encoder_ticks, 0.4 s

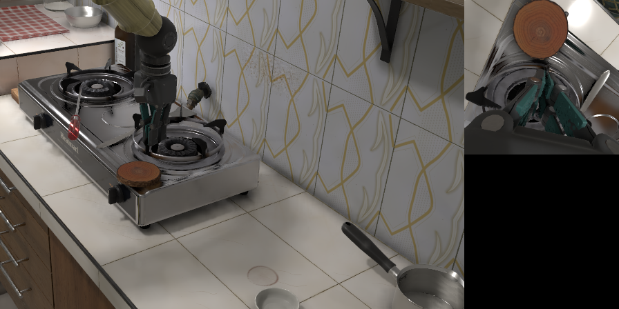R joints 144 9 0 100 -11 -45 -7, 764 -297 174, 1 0 -100, -17 98 0, 3. Torso joints 537. Camera -46 -1312 836, 64 61 -48, 72 -69 8
3689,2155,2052,3182,1920,1542,1965,3,537

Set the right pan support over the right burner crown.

3675,2154,2052,3187,1919,1564,1967,0,537
